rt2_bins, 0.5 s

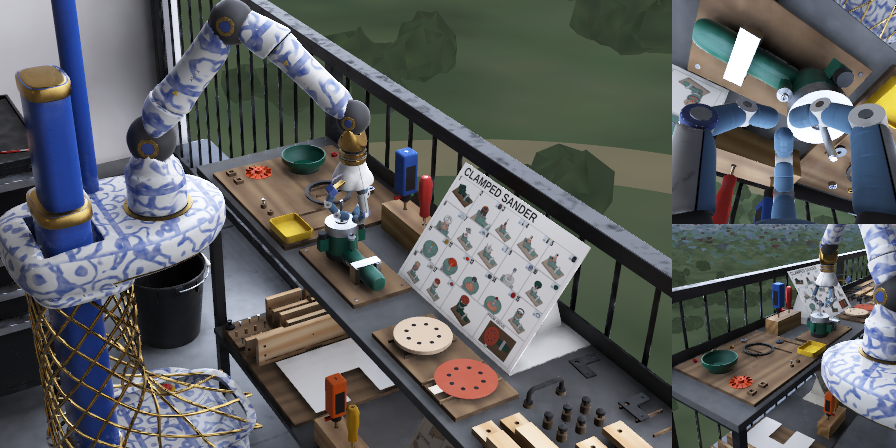R 414 -295 136, 0 0 -100, 0 100 0, 12, tips 0 -14 132, 12 7 132, -12 7 132. Base. Camera -596 -2048 1298, 42 76 -50, 88 -48 0

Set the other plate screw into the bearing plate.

0 127 156 158 128 128 128 233 128 128 128 128 128 128 128 128 128 128 128 128
